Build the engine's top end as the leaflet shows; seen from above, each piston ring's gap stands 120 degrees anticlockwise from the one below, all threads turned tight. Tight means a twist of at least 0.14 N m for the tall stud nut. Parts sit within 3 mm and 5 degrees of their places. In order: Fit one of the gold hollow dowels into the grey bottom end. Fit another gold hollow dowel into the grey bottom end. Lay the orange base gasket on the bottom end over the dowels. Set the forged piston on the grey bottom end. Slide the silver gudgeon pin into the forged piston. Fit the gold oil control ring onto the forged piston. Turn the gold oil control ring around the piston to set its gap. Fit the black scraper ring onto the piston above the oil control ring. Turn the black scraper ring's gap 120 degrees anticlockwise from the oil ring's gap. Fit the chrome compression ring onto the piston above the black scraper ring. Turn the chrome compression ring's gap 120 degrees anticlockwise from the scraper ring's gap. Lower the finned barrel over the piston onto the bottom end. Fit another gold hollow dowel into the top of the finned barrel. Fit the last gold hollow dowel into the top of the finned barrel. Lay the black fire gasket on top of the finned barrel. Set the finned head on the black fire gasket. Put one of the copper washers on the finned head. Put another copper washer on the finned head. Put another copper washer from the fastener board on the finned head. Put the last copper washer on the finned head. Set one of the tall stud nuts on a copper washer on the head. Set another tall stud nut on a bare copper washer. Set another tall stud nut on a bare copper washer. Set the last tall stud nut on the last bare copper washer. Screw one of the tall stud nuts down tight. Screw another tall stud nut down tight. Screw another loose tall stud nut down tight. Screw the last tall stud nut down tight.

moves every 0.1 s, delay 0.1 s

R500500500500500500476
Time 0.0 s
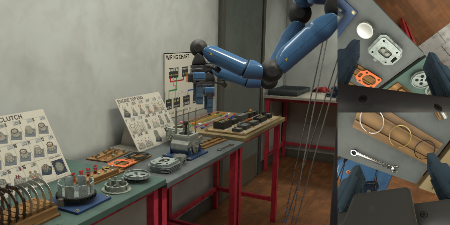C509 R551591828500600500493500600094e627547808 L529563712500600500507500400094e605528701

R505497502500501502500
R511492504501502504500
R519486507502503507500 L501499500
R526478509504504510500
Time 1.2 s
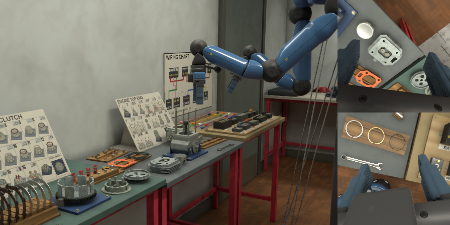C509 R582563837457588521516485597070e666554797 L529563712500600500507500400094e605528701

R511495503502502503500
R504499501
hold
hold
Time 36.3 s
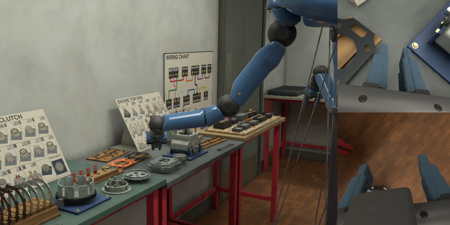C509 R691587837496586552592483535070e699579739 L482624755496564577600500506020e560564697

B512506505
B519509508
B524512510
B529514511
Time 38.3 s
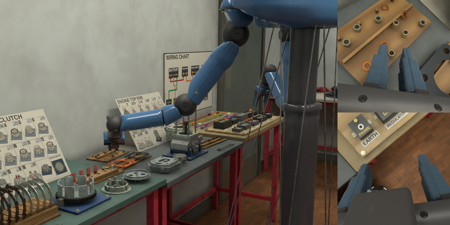C509 R627587860489586551587483547070e648579764 L430624751486564575598500519020e515564705

hold
hold
hold
hold
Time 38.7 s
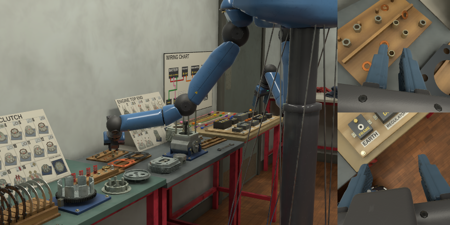C509 R627587861489586551587483547070e648579764 L430624752486564575598500519020e515564705

L500499501
hold
hold
L500500501
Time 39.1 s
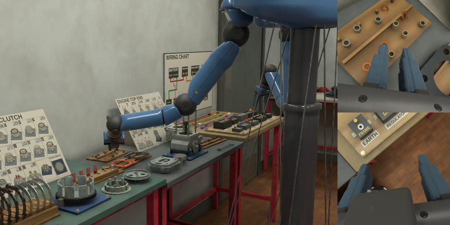C509 R627587860489586551587483547070e648579764 L430624752486564575598500519020e515564705

hold
hold
L499505505
L498511511
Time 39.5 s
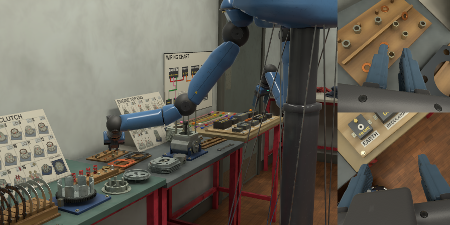C509 R627587860489586551587483547070e648579764 L430624752486564575598500519020e515564705

L498513512499500501500
L498512509
L499512505500500500500
L499510502
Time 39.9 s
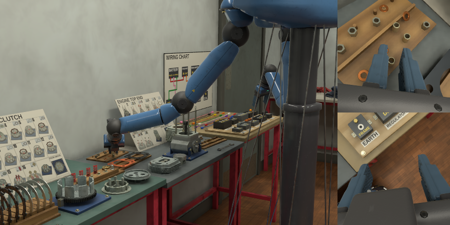C509 R627587861489586551587483547070e648579764 L429630757486565575598501518020e512562707

hold
L500501500
hold
L500500500500500500480
hold
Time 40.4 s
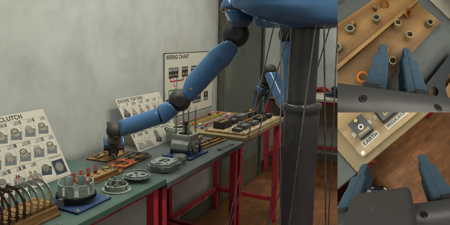C509 R627587860489586551587483547070e648579764 L429632757486564575598500518020e509559708

hold
hold
hold
hold
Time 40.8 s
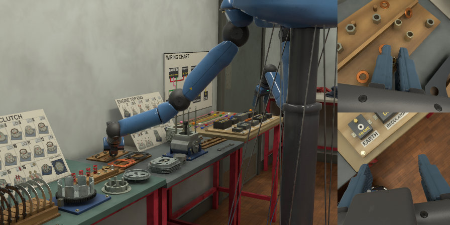C509 R627587860489586551587483547070e648579764 L429632757486564575598500518011e509559708

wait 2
L500489500500501501500
L501480500499503502500
L504481500496510508500
L507486500493519515500
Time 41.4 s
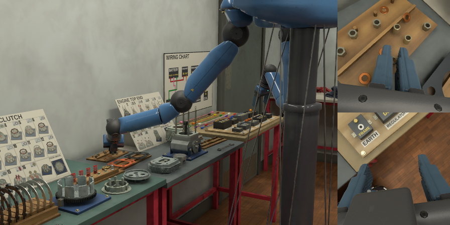C509 R627587861489586551587483547070e648579764 L429628757486565575599502516011e512562708

L510488500491524518500
L513489501491526519500
L516489501491527520500
L519489500491528520500
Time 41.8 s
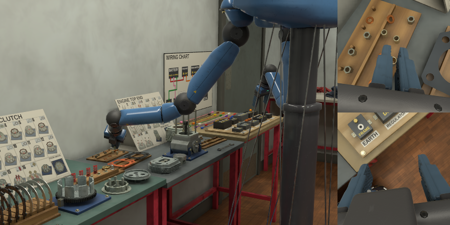C509 R627587860489586551587483547070e648579764 L432623757492571570596524487011e515564709

L521489500491528519500
L523490500491528519500
L525491501491528518500
L526492501491528518500
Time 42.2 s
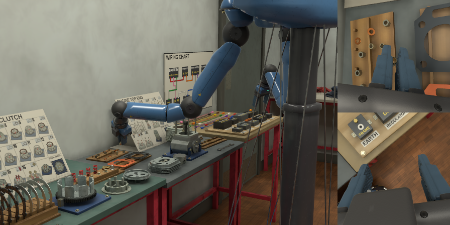C509 R627587860489586551587483547070e648579764 L442618757498580560565547440011e523569710

L527492501491529518500
L528492501491529517500
L528493501491529516500
L528494501490530516500
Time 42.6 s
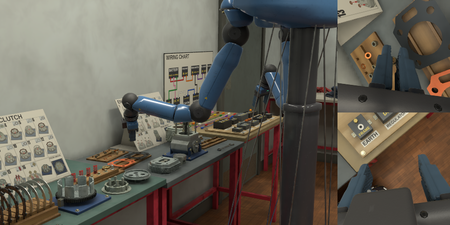C509 R627587861489586551587483547070e648579764 L453614758499586550525549416011e532573711

L527494501490530516500
L526494500490530515500
L524495500490530514500
L521496500489530513500
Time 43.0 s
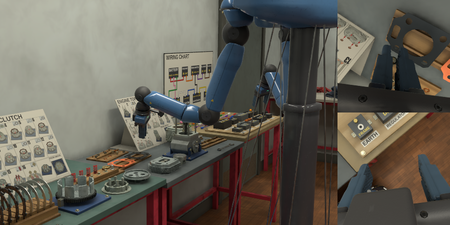C509 R627587861489586551587483547070e648579764 L465612758496593537473535410011e542576712

L518496500489529512500
L514497500490527511500
L509498499492522509500
L506499499493517507500
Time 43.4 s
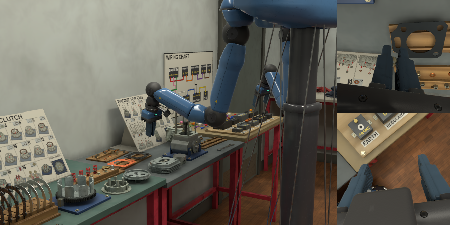C509 R627587861489586551587483547070e648579764 L475609758490597523427509432011e549578712

L503499500494513505500
L501499499496509504500
L501499500498505502500
hold
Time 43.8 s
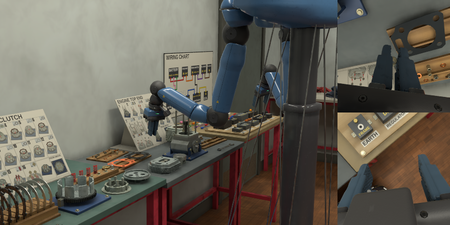C509 R627587861489586551587483547070e648579764 L476609758486598516414496449011e551578712

hold
hold
R500498500 L499498500
R500491500e500492500 L500491500e500492500
R500483500e500483500 L500483500e501483499
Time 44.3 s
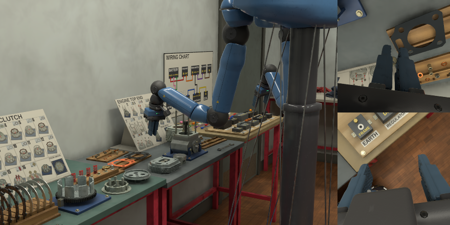C509 R627587860489586551587483547070e648579765 L476609758486598516413496450011e551578712

R500477500e500479501 L500477499e500479500
R501475499e499480503 L500475499e499479500
R500477499e500480501 L500477500e500480500
R500479500e500480501 L500479500e500480500
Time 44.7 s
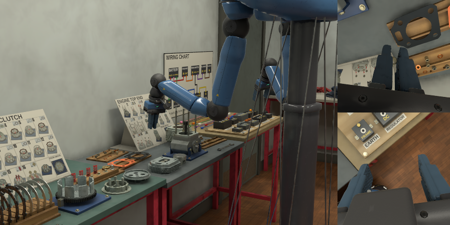C509 R627577860489586551587483547070e648571766 L476599758486598516413496450011e550570713

R500482501e500480499 L500482500e501480499
R500489501e501481495 L500489500e503483499
hold
hold
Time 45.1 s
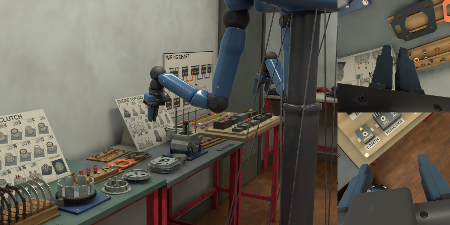C509 R627570861489586551587483547070e648562765 L476592758486598516414496450011e551561712

hold
hold
R500499500
L501499500499503501500
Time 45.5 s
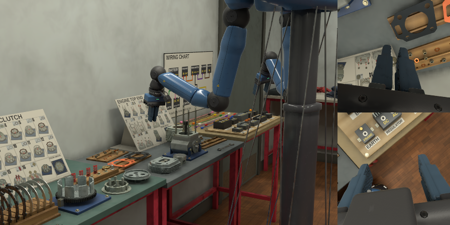C509 R627570861489586551587483547070e648562764 L476592758486598516414496450011e551561712

L502498499496509504500
L505496499493517506500
L509493500490524508500
L514489500487528510500
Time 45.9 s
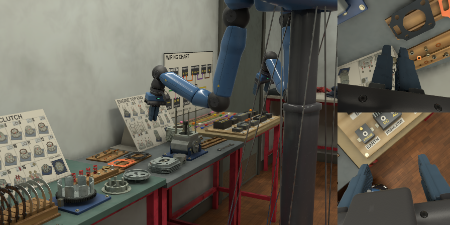C509 R627570860489586551587483547070e648562764 L477591758483598512408489463011e552561712

L520486500486530511500
L524483500486531511500
L526481501486531511500
L529480501485530511500
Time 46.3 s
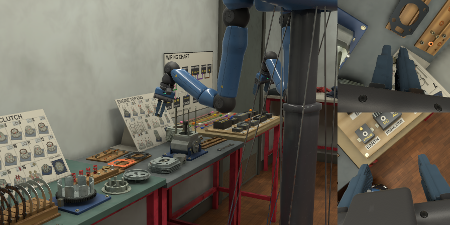C509 R627570861489586551587483547070e648562765 L486585758470595503405470512011e559562710

L531479502485530511500
L532479503485530511500
L532480503484530511500
L531482502484529511500
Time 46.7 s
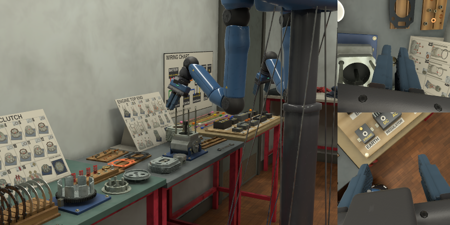C509 R627570861489586551587483547070e648562765 L499576759454589499428464560011e567563703

L529484502483529512500
L527487503483528513500
L523491504484527513500
L518495503485525512500
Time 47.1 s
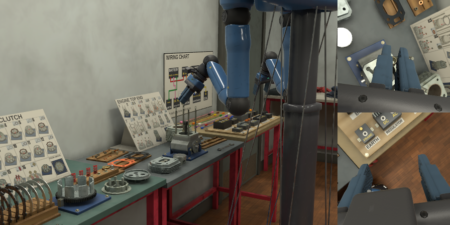C509 R627570861489586551587483547070e648562765 L513568760438578501469475592011e570562694

L512499502486521511500
L507502502489516509500
L504504502492512507500
L502506501494509505500
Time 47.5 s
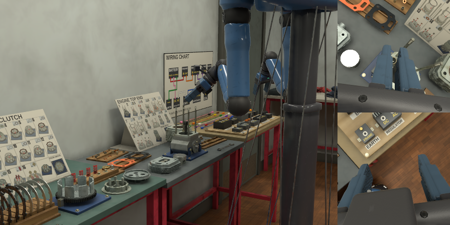C509 R627570860489586551587483547070e648562765 L519567762427568507504493600011e569561685

L501510500497505503500
L501510500499502501500
L500505500
hold
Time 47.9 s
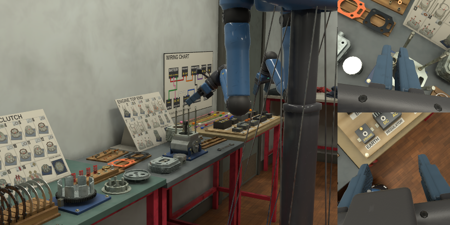C509 R627570861489586551587483547070e648562765 L519571762424564510513500599011e568560680

L500500500
hold
L500500501
L499500503
L499500504
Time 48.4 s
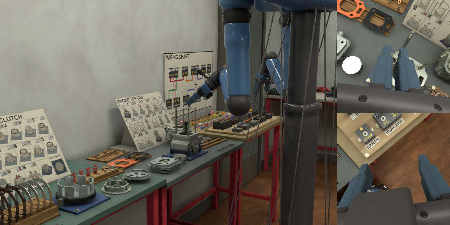C509 R627570861489586551587483547070e648562765 L519572762424564510513500599011e568560681

hold
L500499501
L500499500
hold
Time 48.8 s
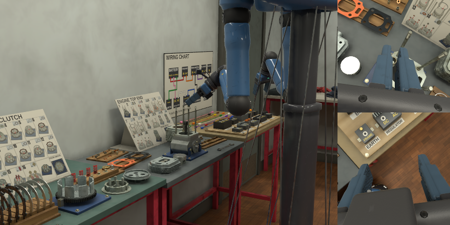C509 R627570861489586551587483547070e648562764 L519572763424564510513500599011e568560682

L500501499
L500504500
L499507500
L499507500
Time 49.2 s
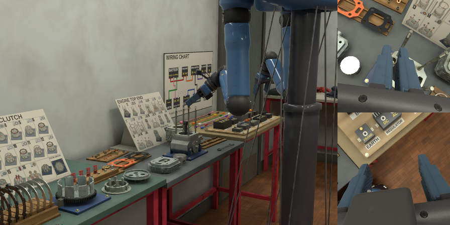C509 R627570860489586551587483547070e648562765 L519573763424564510513500599011e568560682

L500505500
hold
hold
hold
L500511500
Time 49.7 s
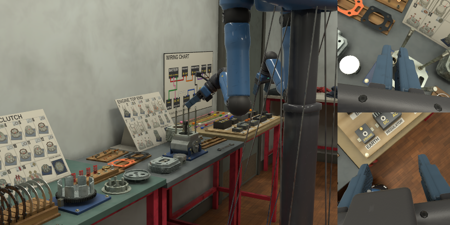C509 R627570861489586551587483547070e648562765 L519575763424564510513500599011e568560681

L500523500
L500531499
L500535499
L500537500
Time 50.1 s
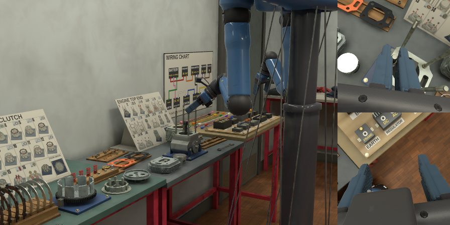C509 R627570861489586551587483547070e648562765 L519583763424564510513500599011e569559679

L500537500
L500533500
L500526500
L500519500
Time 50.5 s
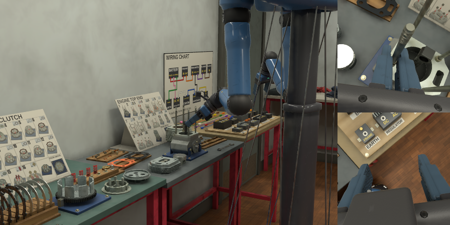C509 R627570861489586551587483547070e648562765 L519599763424564510513500599011e569559677

L500513500
L500508500
L500505500
L500505500
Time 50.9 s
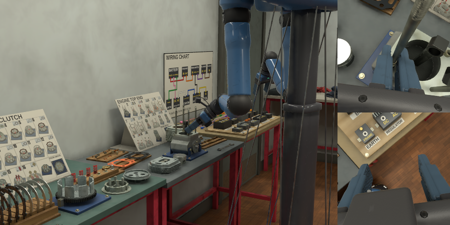C509 R627570861489586551587483547070e648562765 L519606763424564510513500599011e569559678

L500504500
L500502500
L500501500
hold
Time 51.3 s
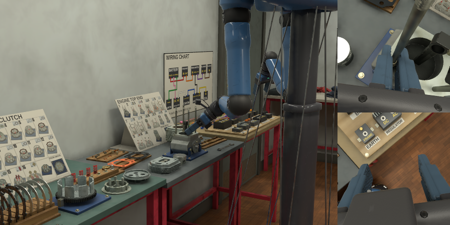C509 R627570861489586551587483547070e648562765 L519608763424564510513500599011e569559678

hold
L500500500500500500510
L500500500500500500509
hold
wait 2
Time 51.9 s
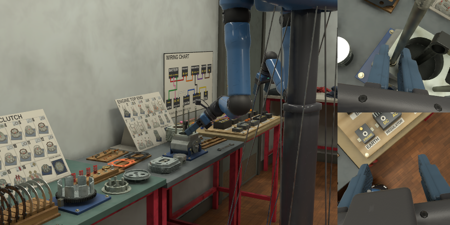C509 R627570861489586551587483547070e648562765 L519608763424564510513500599021e569559678

hold
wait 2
L500488500
L500477500
L501471500
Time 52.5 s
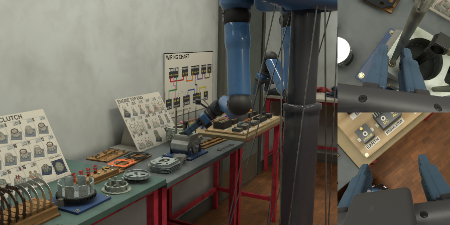C509 R627570861489586551587483547070e648562765 L519606763424564510513500599020e569559678

L500467500
L500465500
L500465500
L500465500
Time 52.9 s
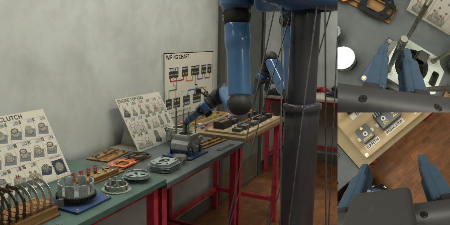C509 R627570860489586551587483547070e648562765 L519592763424565511513499599020e569559677

L500466500500499500510
L499467499500498499500
L496469497499497497500
L487478490500491492500
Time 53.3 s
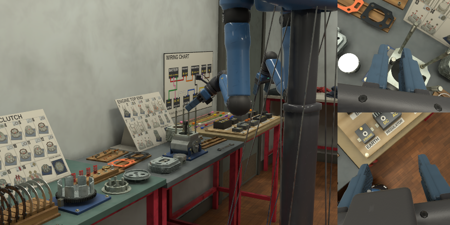C509 R627570860489586551587483547070e648562764 L519576763425565510512499599020e569560681

L476489481501486487500
L466501476502484486500
L461511473504484487500
L459518472505485488500
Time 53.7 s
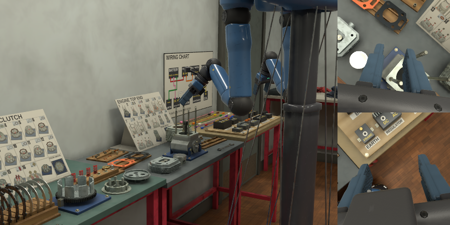C509 R627570861489586551587483547070e648562764 L509571756436577498494497600030e572562690

L460523472505486490500
L461526473506487491500
L461528475506487492500
L462529476506487493500
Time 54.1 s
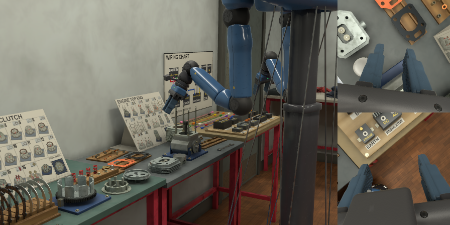C509 R627570860489586551587483547070e648562765 L491580743452587493472491596030e573563698

L463531477507487493500
L464532477508487493500
L465534478508486494500
L466536479509485494500
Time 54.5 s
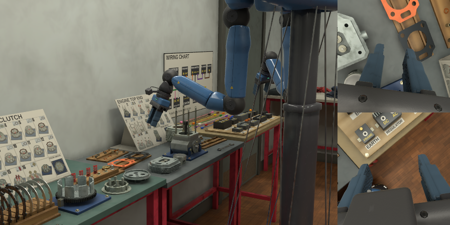C509 R627570861489586551587483547070e648562765 L475594732463593495452486587030e566563704

L467537480510485494500
L469539482511483495500
L471540484511482496500
L477538487511482496500
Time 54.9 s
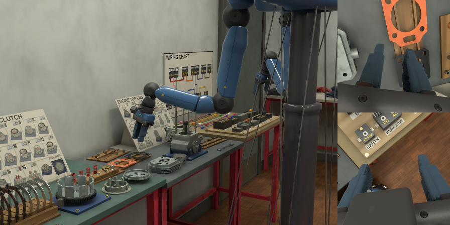C509 R627570861489586551587483547070e648562765 L460610723473596502432479570030e554562706

L484534491511483497500
L491525496508487499500
L496516499506491500500
L499508499503495500500
